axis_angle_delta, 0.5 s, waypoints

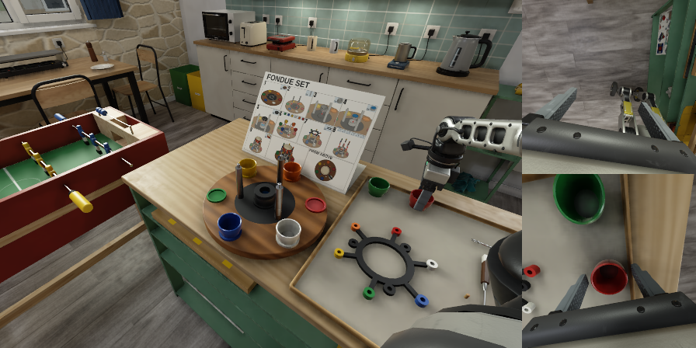R 276 -706 39, 0 0 -100, 37 -93 0, 77. L 330 330 286, 0 0 -100, 0 -100 0, 110. Base. Head -34 37. Camera 112 -49 506, 66 -45 -61, -56 -83 0

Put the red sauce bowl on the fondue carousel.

right position: 0.0 0.0 -0.1; rotation: -0.93 -0.35 0.07 0.1; gripper: 4.5
left position: 0.0 0.0 0.0
base: 0.0 0.0 0.0
